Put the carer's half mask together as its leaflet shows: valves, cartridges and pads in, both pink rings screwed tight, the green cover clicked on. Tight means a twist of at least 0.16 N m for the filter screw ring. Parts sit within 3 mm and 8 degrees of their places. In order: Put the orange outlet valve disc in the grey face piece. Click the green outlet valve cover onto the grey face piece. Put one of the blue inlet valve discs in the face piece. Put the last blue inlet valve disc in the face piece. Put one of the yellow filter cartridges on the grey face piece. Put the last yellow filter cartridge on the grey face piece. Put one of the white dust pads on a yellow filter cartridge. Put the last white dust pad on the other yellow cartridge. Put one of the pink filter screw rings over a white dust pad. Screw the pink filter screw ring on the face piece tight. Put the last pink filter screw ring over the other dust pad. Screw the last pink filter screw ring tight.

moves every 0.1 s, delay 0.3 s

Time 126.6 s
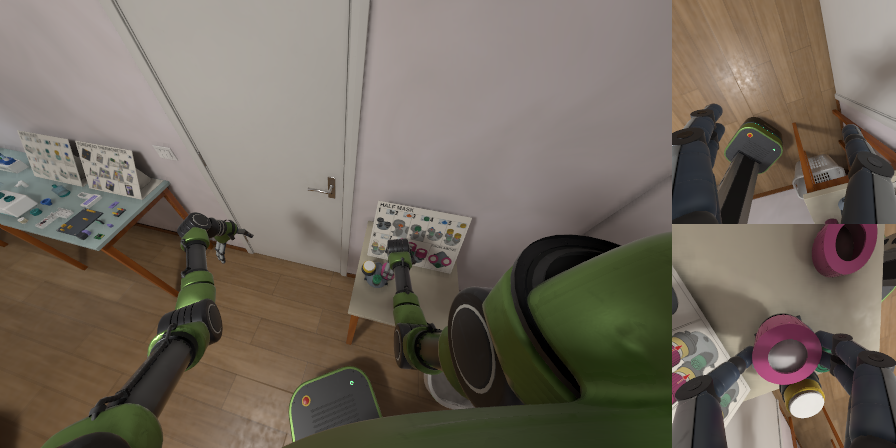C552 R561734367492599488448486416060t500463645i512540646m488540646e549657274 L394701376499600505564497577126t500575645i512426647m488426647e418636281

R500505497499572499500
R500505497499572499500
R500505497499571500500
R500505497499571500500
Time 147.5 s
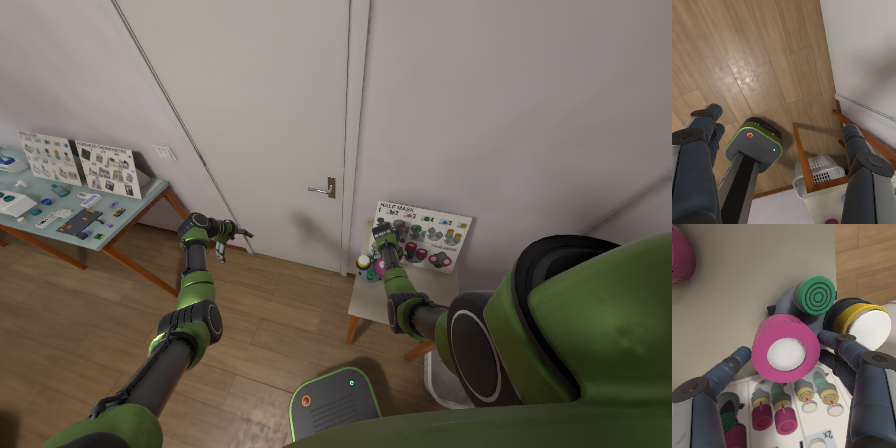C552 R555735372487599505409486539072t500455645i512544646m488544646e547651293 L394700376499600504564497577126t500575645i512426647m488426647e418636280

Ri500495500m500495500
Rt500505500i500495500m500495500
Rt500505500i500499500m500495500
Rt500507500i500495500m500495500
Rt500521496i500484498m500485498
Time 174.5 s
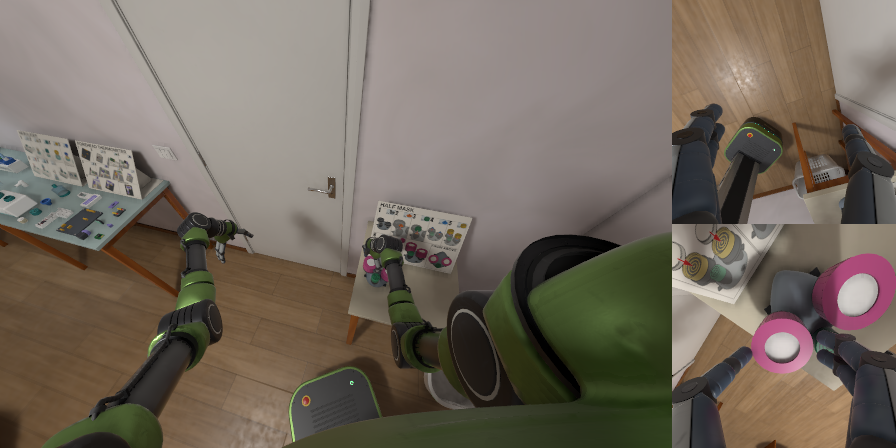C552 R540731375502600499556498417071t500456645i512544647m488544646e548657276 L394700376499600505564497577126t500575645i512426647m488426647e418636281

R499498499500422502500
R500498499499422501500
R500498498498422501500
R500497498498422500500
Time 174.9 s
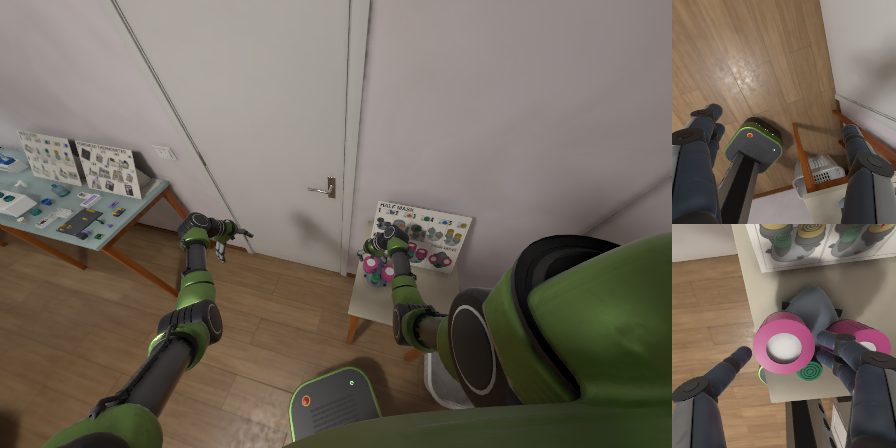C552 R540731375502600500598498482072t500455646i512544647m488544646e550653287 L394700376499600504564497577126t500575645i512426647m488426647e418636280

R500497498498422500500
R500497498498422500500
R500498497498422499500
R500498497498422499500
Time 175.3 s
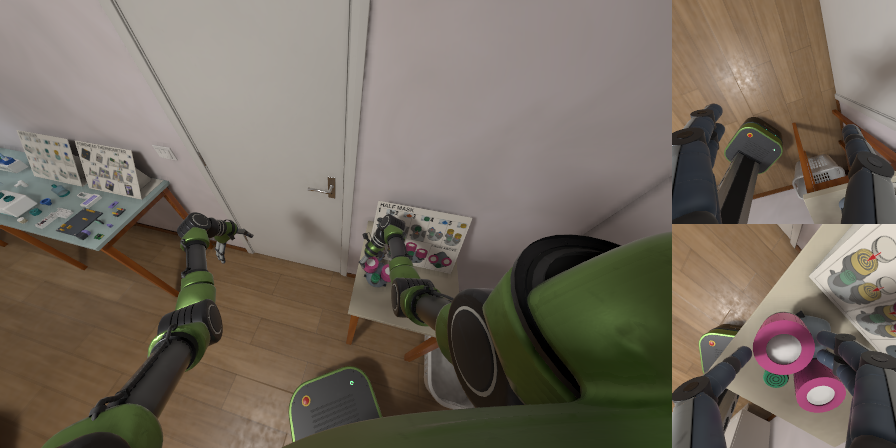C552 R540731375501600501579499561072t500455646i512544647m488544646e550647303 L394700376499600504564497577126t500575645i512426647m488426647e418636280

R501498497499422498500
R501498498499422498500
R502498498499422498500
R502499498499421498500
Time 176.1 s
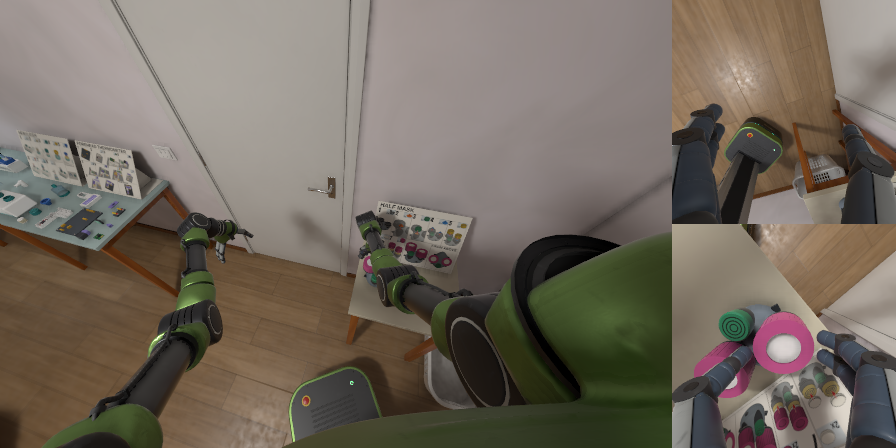C552 R540731375499600501432499573072t500455646i512544647m488544646e540644306 L394700376499600504564497577126t500575645i512426647m488426647e418636280

R502498499501427499500
R502499500501435499500
R501504500501453499500
R501510500
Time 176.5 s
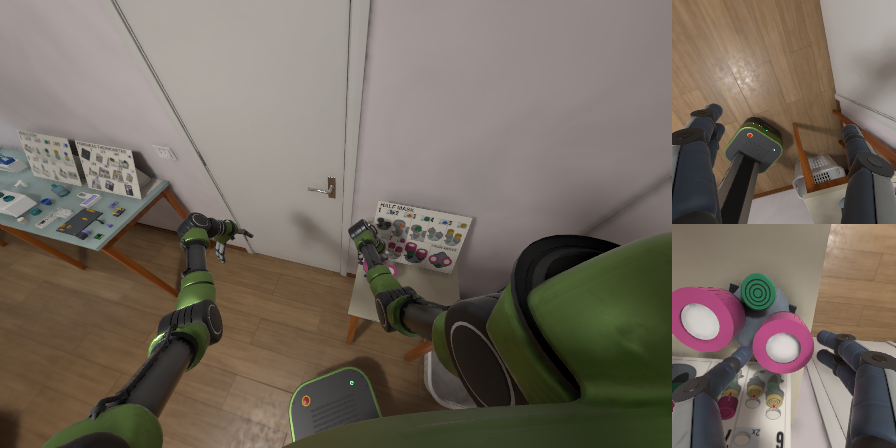C552 R540731375499600499400499498072t500455646i512544647m488544646e540651293 L394700376499600504564497577126t500575645i512426647m488426647e418636280

R500511500
hold
hold
R500500499501499500500
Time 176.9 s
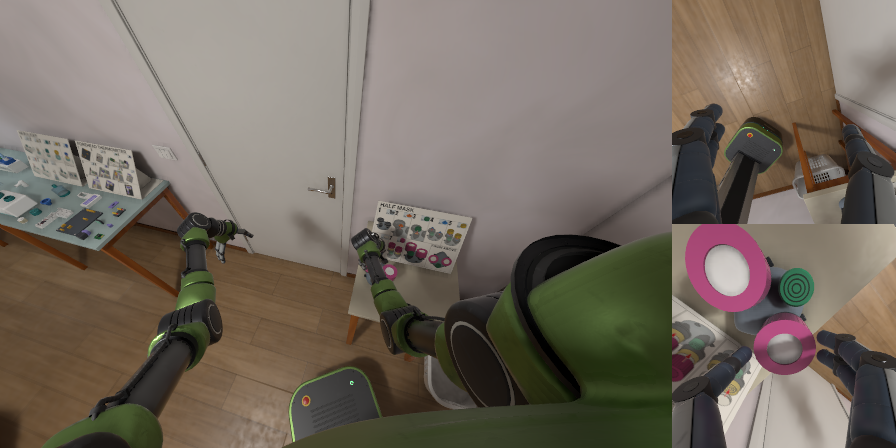C552 R540731375500600499417499444072t500455646i512544647m488544646e542655283 L394700376499600505564497577126t500575645i512426647m488426647e418636281

hold
hold
Rt500502500i500497500m500497500
Rt500505500i500495500m500495500
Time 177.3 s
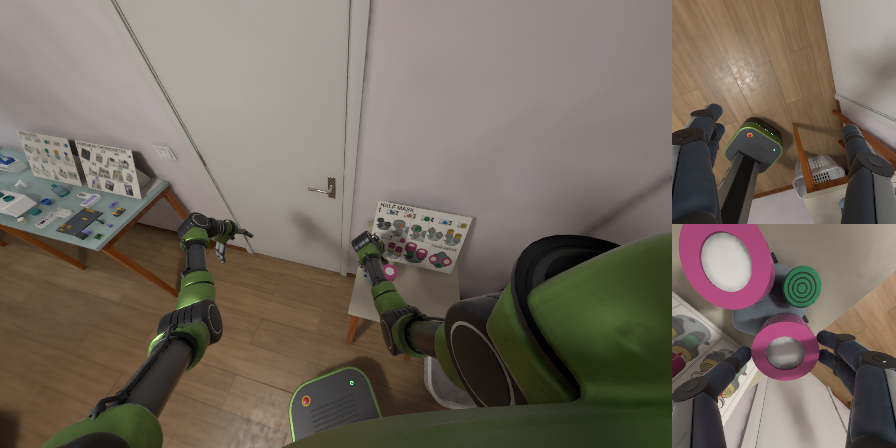C552 R541734375500600499419500441072t500455646i512544647m488544646e542655282 L394701376499600504564497577126t500575645i512426647m488426647e418636280

Ri500495500m500495500
Rt500505500i500495500m500495500
Ri500497500m500497500
Rt500518497i500487499m500487499
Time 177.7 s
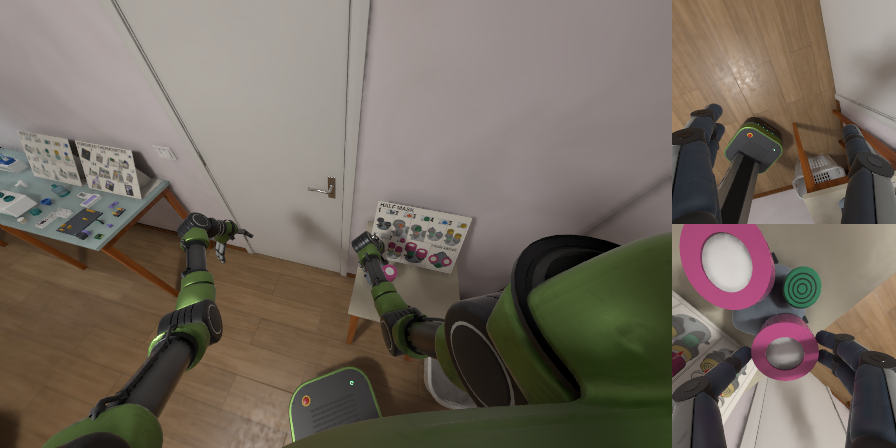C552 R540734375500600500420500440068t500457646i512542647m488542646e542655282 L394700376499600504564497577126t500575645i512426647m488426647e418636280

Rt500531492i500477496m500476496
Rt500536488i500471493m500471494
hold
R501502498t500536488i500469492m500469493
R501505498500501500500t500535489
R502506497500511500500i500470493
R501505497500524500500
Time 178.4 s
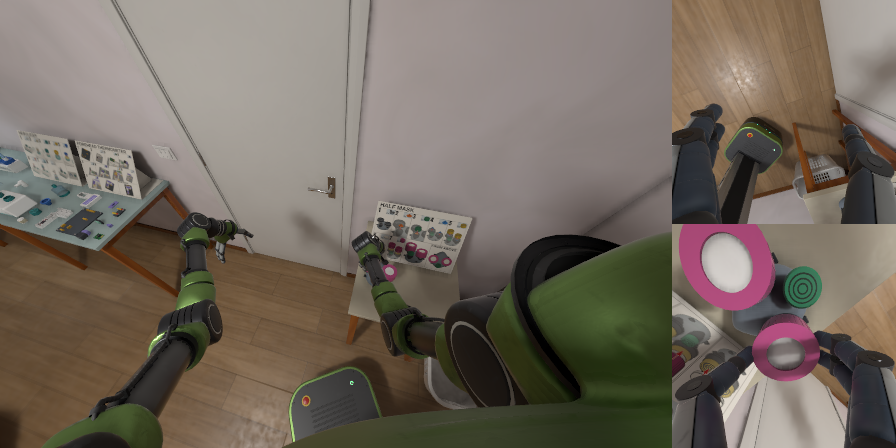C552 R540734375500600500420500440060t500462645i512539647m488540646e542655282 L394700376499600504564497577126t500575645i512426647m488426647e418636280

R501505497500542499500
R501505497500557499500
R501505497500567499500t500534489m500470493
R501505497500572499500
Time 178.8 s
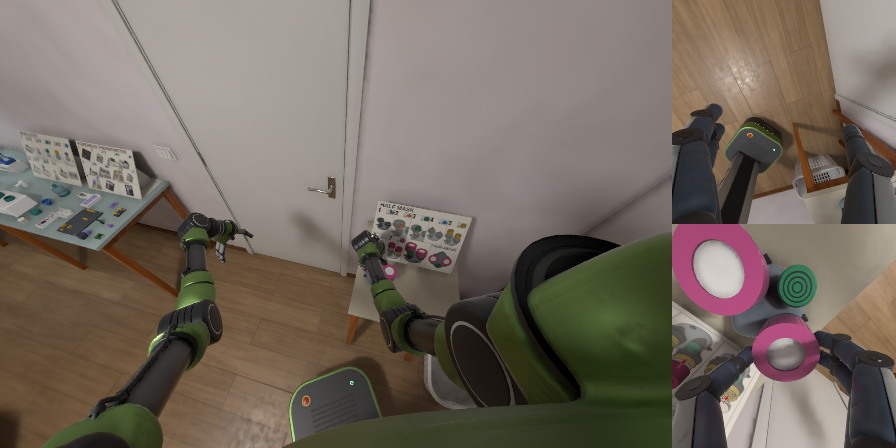C552 R541734376499600500412499452060t500462645i512539646m488540646e542654285 L394700376499600505564497577126t500575645i512426647m488426647e418636281

R501505497500573499500
R501505497499574499500
R501505497499574499500
R501505497499574499500
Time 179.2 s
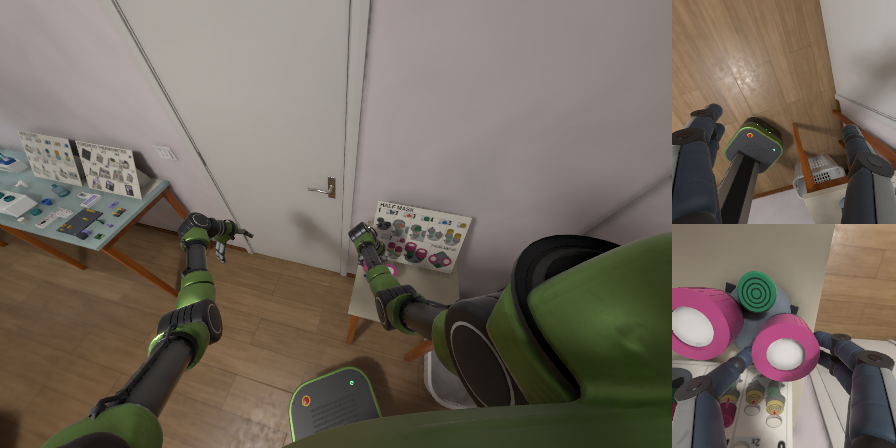C552 R541734375499600501402499519060t500462644i512539646m488539646e540650297 L394701377499600505564497577126t500575645i512426647m488426647e418636281

R501505497499574500500
R501505497499575500500
R502505497499575501500
R502505497499575501500
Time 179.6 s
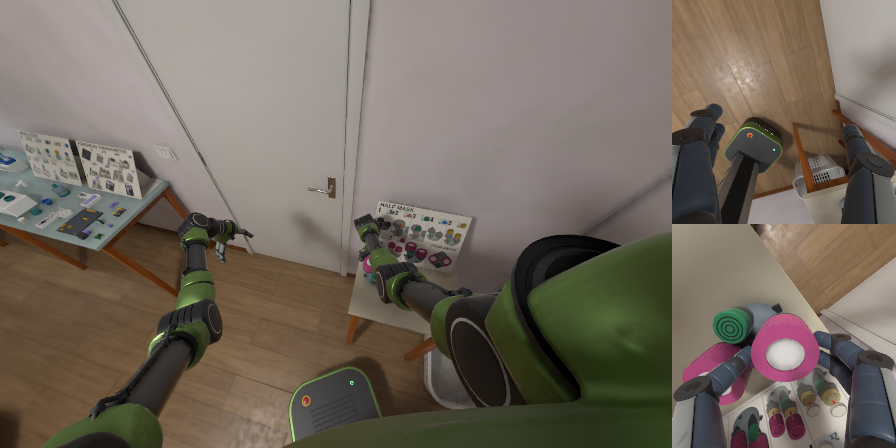C552 R540734376500600502444499583060t500462644i512538646m488539646e540642311 L394701377499600505564497577126t500575645i512426647m488426647e418636281

R502505497499574501500
R501505497499574501500
R501505497500574501500
R502505497500575501500
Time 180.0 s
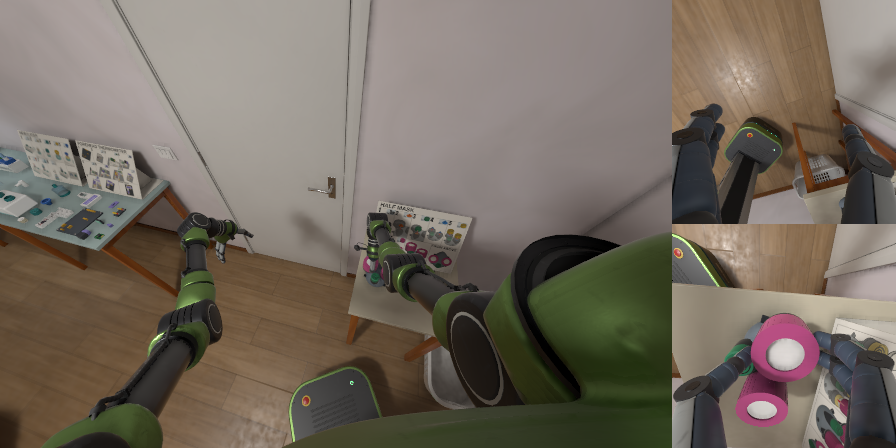C552 R540734375501600501519498598060t500461644i512538646m488539646e545639315 L395700376499600505564497577126t500575645i512426647m488426647e418636281

R502505497500575501500
R502506497500575501500
R502508496500575501500
R502512495500574501500
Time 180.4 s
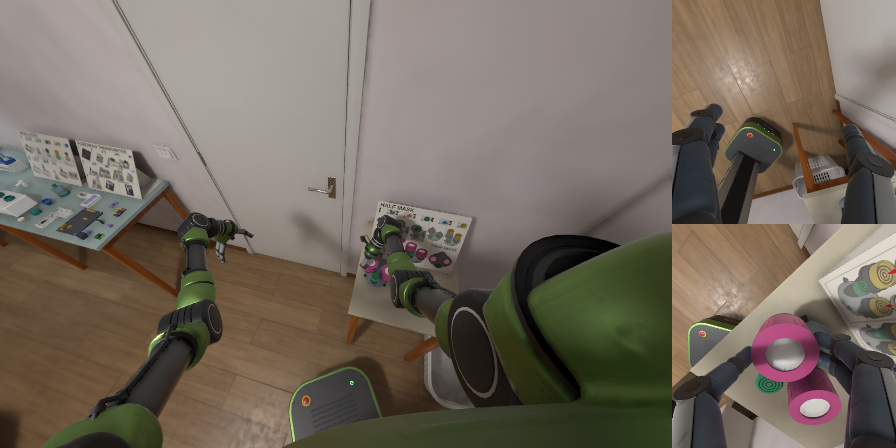C552 R540734375501600501583498556060t500461644i512538646m488539646e550645306 L394700376499600505564497577126t500575645i512426647m488426647e418636281

R502515494500571501500
R503518494500566501500
R503519493500559500500
R503519493500551500500
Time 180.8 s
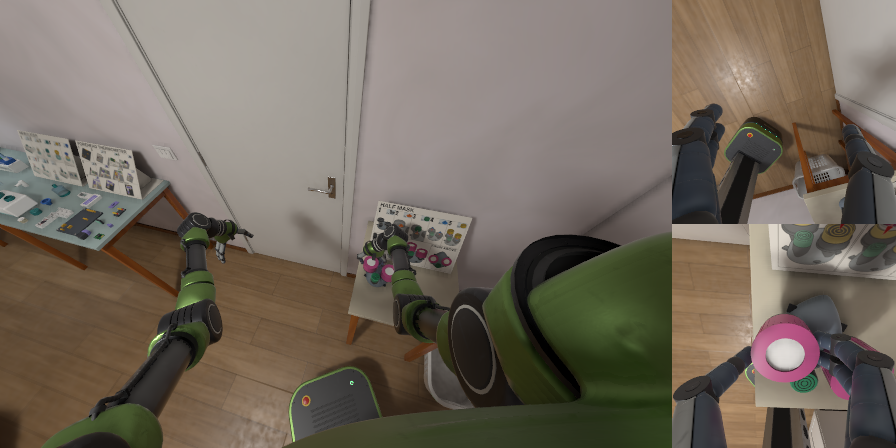C552 R541735376501600500596499471060t500461644i512538646m488539646e550653289 L395700377499600505564497577126t500575645i512426647m488426647e418636281

R503519493500546500500i500473494m500473495
R503519493500543501500
R502518493500539501500
R502518493500534501500t500534491i500474495m500474495
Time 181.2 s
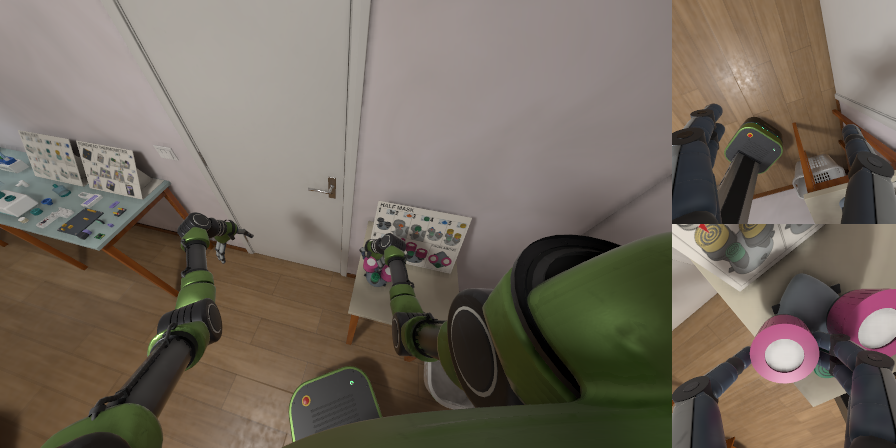C552 R541735377501600500568500427060t500461644i512537646m488538645e549656282 L395701377499600505564497577126t500575645i512426647m488426647e418636283

R502518494500525500500
hold
R501514494
R501510495
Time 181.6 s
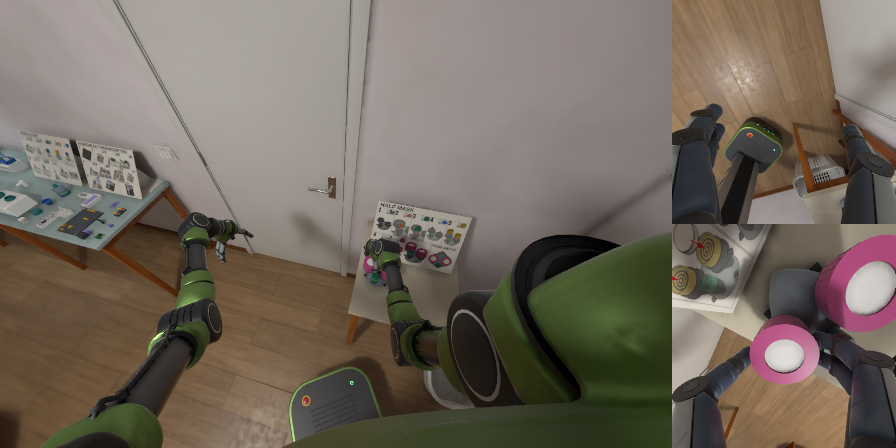C552 R541735377501600501534501406060t500461644i512537645m488538645e548657277 L395701377499600505564497577126t500575645i512426647m488426647e418635283

R500506496
R500503496
R499502497
Rt500535490m500473495
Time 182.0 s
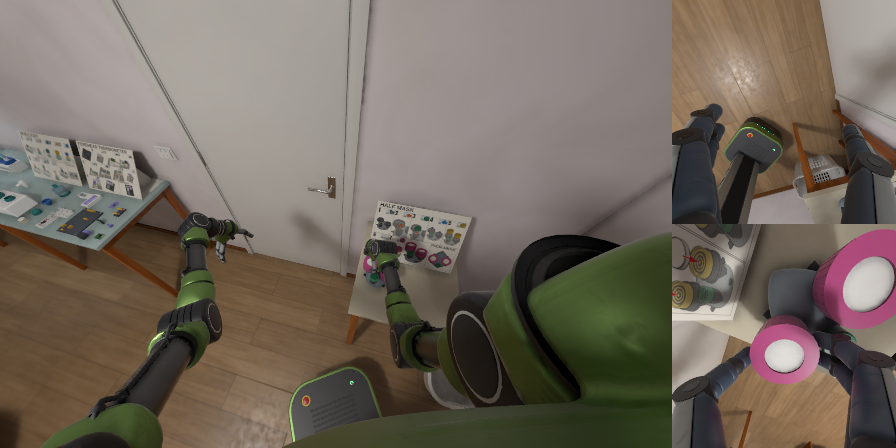C552 R541735377501600501526501404060t500461644i512537645m488538645e547657276 L394701377499600505564497577126t500575645i512426647m488426647e418635282

hold
Ri500472494m500472494
hold
hold
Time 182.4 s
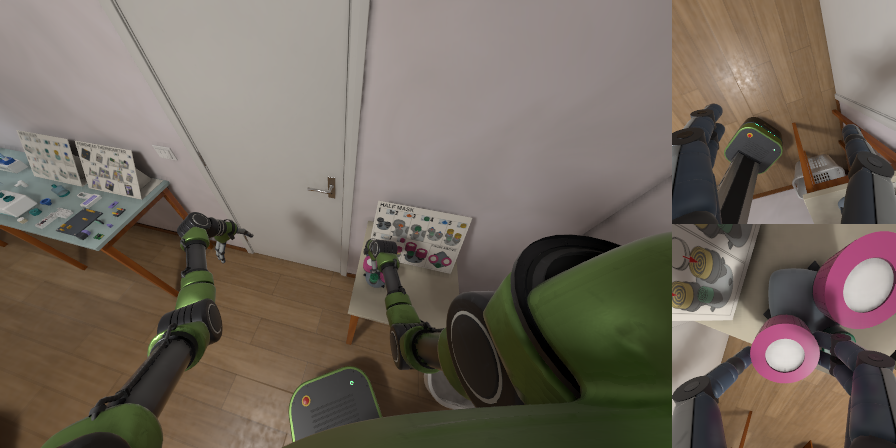C552 R540735376501600500526500403060t500461644i512538646m488539646e547657274 L394700376499600505564497577126t500575645i512426647m488426647e418636281

hold
R500502497t500531492i500476495m500475495
Rt500513498i500490499m500489499
R500501497t500499500i500501500m500501500
R500499497t500498500i500502500m500502500
R500489497t500498500i500503500m500503500
R500476497t500497500i500504500m500504500
R499459495501498498500t500490501i500510501m500510501
R497448489503495495500t500482501i500517501m500517501
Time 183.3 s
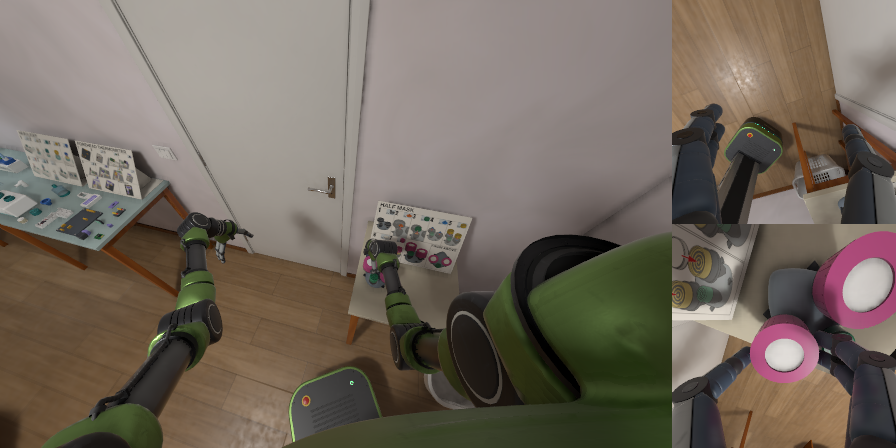C552 R540735375501600500525500403064t500459644i512540646m488540646e547657274 L394700376499600504564497577126t500575645i512426647m488426647e418636281

R493442479507489490500t500480501i500520500m500519500
R490440470511483484500m500513500
R487444462514478480500
R487447457515474477500t500498500
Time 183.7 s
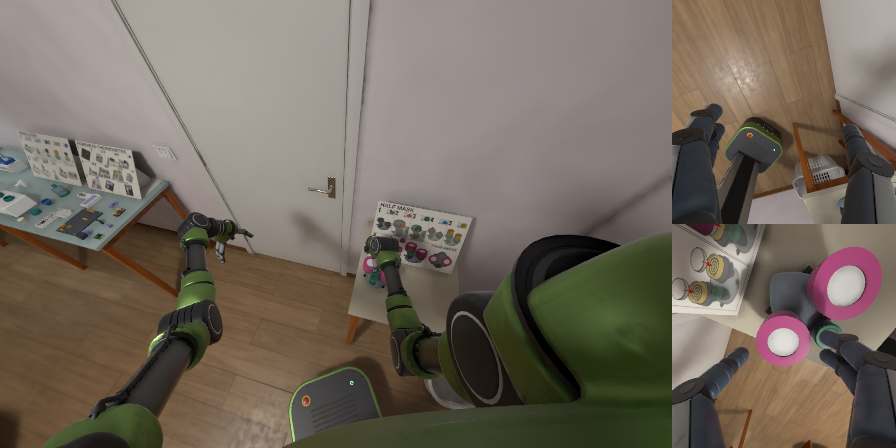C552 R540723373503600502528501404091t500445645i512553647m488554647e547658267 L394700376499600504564497577126t500575645i512426647m488426647e418636280

R486451455516473476500i500501500m500501500
R486452454516473476500
R487454455516473476500
R488456456516474476500
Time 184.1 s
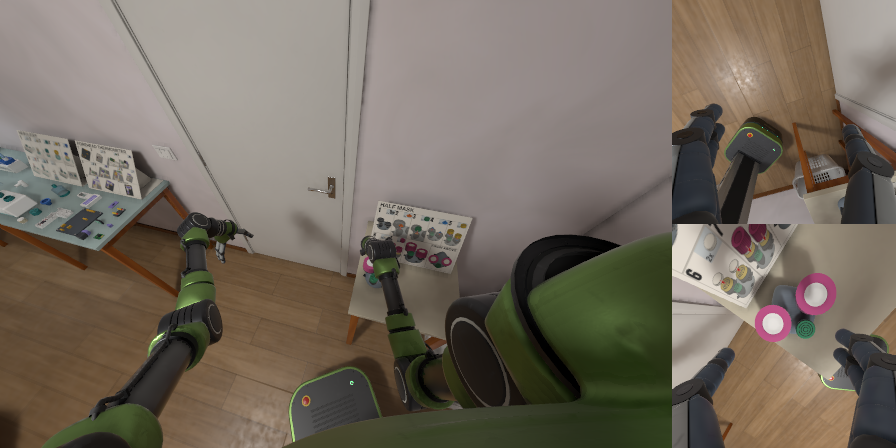C552 R537707364519597517547506412111t500435645i512563646m488563647e548658254 L394700376499600504564497577126t500575645i512426647m488426647e418636281

R491464465513478481500
R493474474510484486500
R496484485
R498493492503495496500
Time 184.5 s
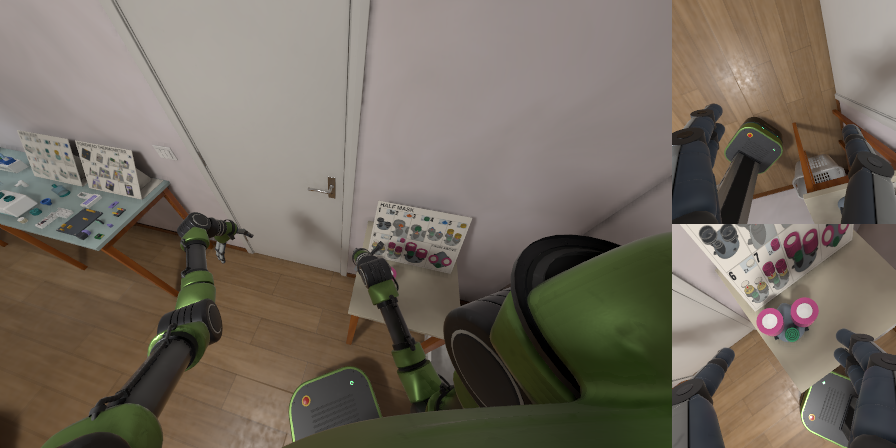C552 R533691350536583543573503432112t500435645i512564646m488564647e558654232 L394700376499600504564497577126t500575645i512426647m488426647e418636281

R500497497501498498500
hold
hold
hold
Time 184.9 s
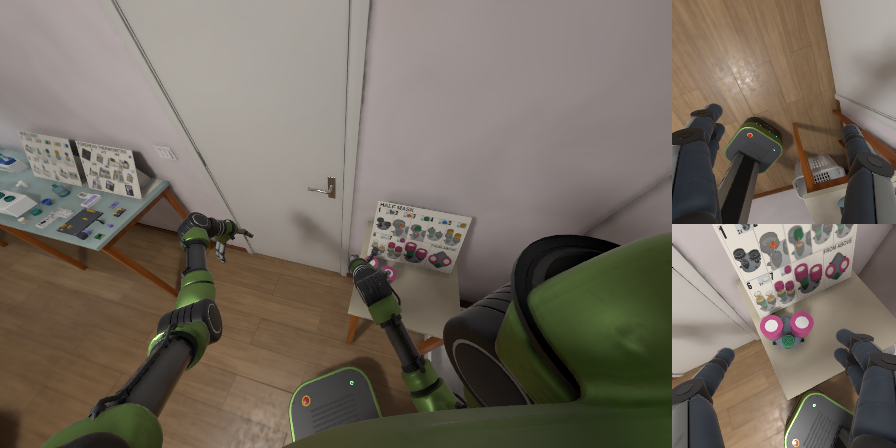C552 R531686346538576552581500441112t500435645i512564646m488564647e562653228 L394700377499600504564497577126t500575645i512426647m488426647e418635281

hold
hold
R500500499
R500501499
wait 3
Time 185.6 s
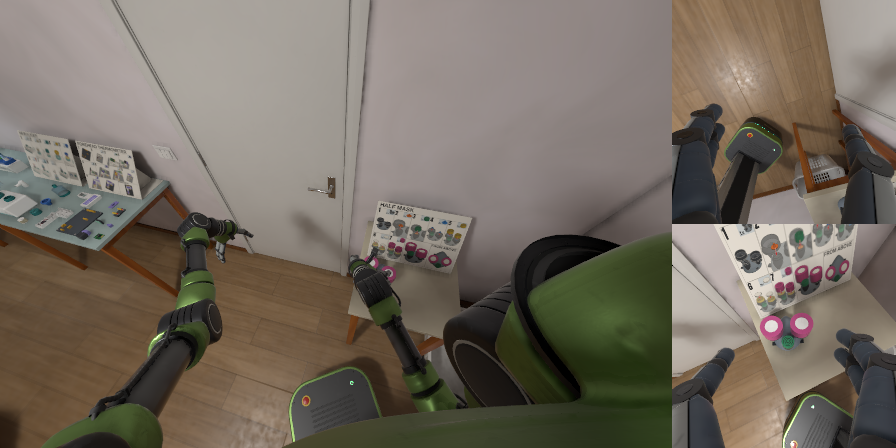C552 R531686345539576553581500441112t500435645i512564646m488564647e562653228 L394700376499600504564497577126t500575645i512426647m488426647e418636281

hold
hold
hold
hold
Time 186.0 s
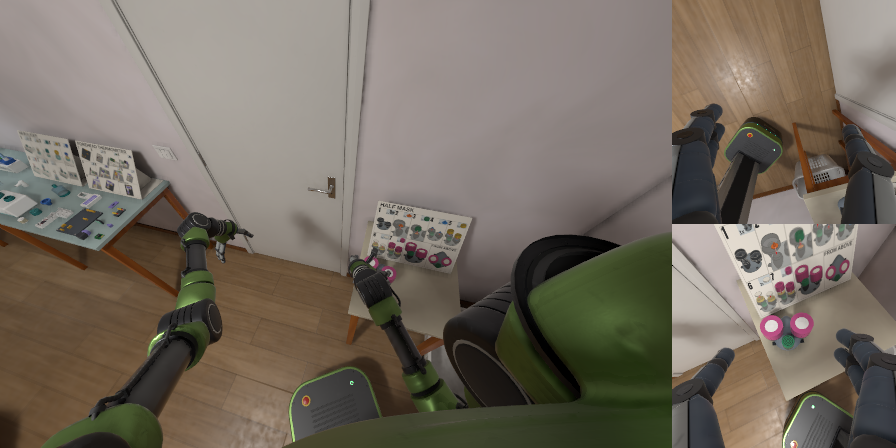C552 R531686345539576553581500441112t500435645i512564646m488564647e562653228 L394700376499600504564497577126t500575645i512426647m488426647e418636281

hold
hold
hold
hold
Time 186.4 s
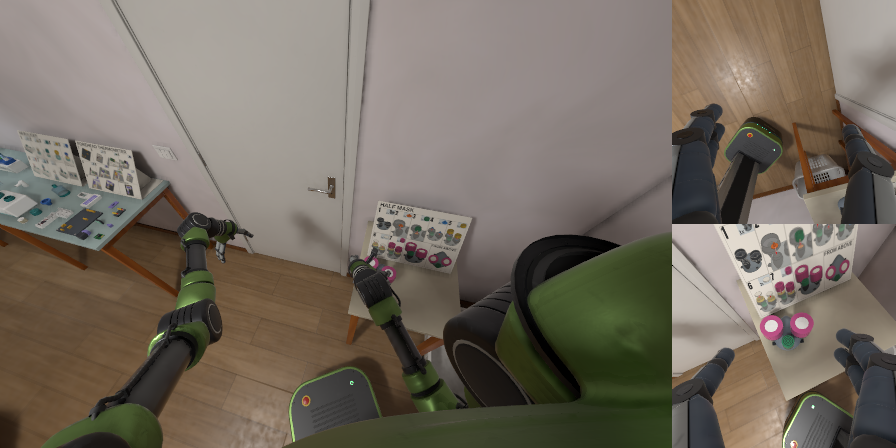C552 R531686345539576553581500441112t500435645i512564646m488564647e562653228 L394701376499600504564497577126t500575645i512426647m488426647e418636281

hold
